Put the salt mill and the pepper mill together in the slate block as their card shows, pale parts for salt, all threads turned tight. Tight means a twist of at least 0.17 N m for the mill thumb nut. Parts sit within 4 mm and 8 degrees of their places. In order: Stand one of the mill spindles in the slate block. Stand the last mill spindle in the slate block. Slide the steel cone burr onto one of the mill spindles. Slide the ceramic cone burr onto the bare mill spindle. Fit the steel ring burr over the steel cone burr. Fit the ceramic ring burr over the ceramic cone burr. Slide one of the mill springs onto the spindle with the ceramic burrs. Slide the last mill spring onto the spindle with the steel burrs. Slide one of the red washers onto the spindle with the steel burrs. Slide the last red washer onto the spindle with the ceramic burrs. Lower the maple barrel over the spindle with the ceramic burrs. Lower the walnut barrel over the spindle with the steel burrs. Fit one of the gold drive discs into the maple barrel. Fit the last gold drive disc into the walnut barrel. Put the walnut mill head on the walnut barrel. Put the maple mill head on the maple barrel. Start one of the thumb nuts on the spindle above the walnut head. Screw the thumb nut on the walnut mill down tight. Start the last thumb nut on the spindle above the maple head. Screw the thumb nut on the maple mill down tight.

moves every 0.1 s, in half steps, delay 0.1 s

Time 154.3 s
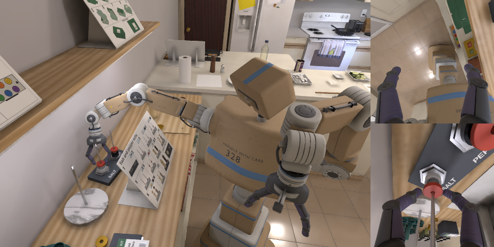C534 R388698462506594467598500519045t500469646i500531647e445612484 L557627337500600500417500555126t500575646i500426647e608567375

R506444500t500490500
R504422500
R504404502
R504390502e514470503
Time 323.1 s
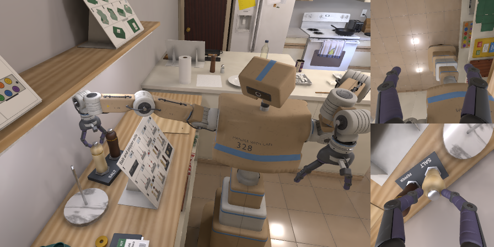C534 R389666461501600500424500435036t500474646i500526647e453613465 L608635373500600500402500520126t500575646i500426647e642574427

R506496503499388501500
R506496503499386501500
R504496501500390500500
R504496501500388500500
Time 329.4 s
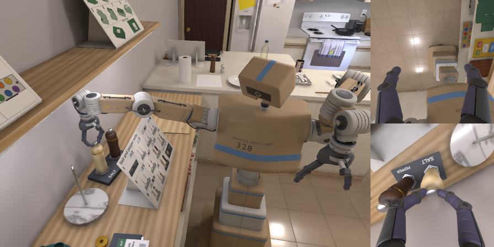C534 R388666461500600500427500432018t500482645i500516646e452615464 L608635373500600500402500520126t500575646i500426647e642574427

R506496503500610500500e496514499
R506496503500608500500
R506496503500588500500
R506496503500566500500
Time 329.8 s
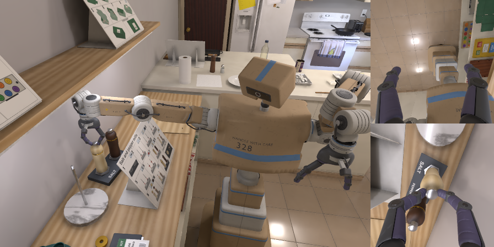C534 R388666461500600500400500503018t500482645i500516646e451619463 L608635373500600500402500520126t500575646i500426647e642575427

R506496503500538500500
hold
hold
hold
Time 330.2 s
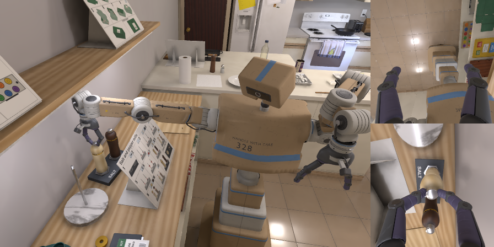C534 R388666461500600500406500533018t500482645i500516646e451620463 L608635373500600500402500520126t500575646i500426647e642575427

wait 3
R506494503
hold
hold
Rt500508497i500488496
Rt500503499i500496499
Rt500499500i500501500
R509496503500496500500t500497500i500503500
R507496501500474500500t500495500i500505500
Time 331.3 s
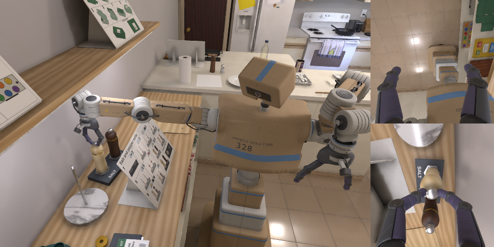C534 R388666461500600500406500533020t500481646i500517647e451620463 L608635373500600500402500520126t500575646i500426647e642575427

R506496503500446500500t500493500i500508500
R506496503500416500500t500496500
R506496503499398501500i500504500
R506498503500388500500
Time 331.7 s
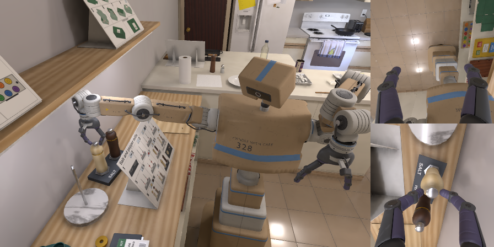C534 R389666461500600500400500499034t500474646i500524647e452618464 L608635373500600500402500520126t500575646i500426647e642575427

R506498503500388500500
R504496501500386500500
R504496501500386500500
R504496501500388500500
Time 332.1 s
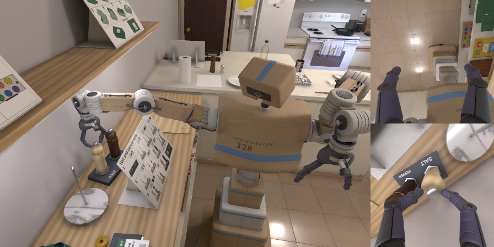C534 R389666461500600500430500428035t500474646i500526647e454611466 L608635373500600500402500520126t500575646i500426647e642575427

R504496501499388501500
R503496503499386501500
R504496504500386500500
R506496503500388500500
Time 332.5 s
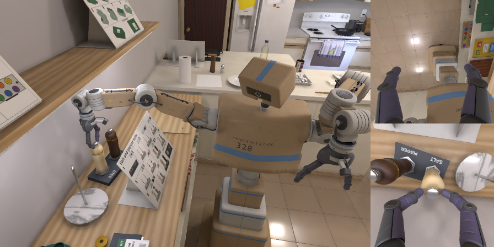C534 R389666461500600500504500400035t500474646i500526647e456606469 L608635373500600500402500520126t500575646i500426647e642575427

R504496501499386501500
R504496501499386501500
R503496503499388501500
R503496503500390500500
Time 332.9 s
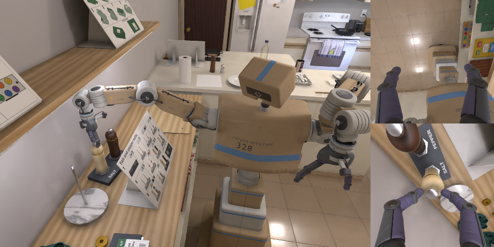C534 R389666461500600500574500433035t500474646i500526647e457604471 L608635373500600500402500520126t500575646i500426647e642575427

R503498503500388500500
R504498501499386501500
R504496501499386501500
R506496503500388500500
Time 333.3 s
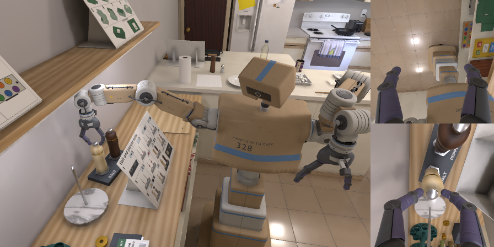C534 R389666461500600500600500507035t500474646i500526647e456605473 L608635373500600500402500520126t500575646i500426647e642575427

R504496504500390500500
R504498501499386499500
R504498501499392499500
R503498503500404500500
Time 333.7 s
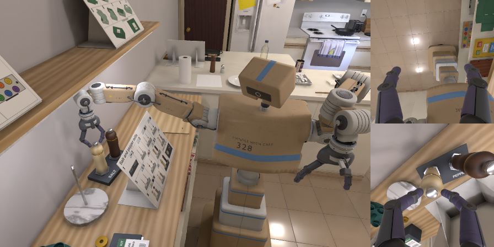C534 R389666461500600500565500576035t500474646i500526647e453609476 L608635373500600500402500520126t500575646i500426647e642575427

R504496504499428501500
R506496503497458500500
R507498501499484499500
R504498501500498500500
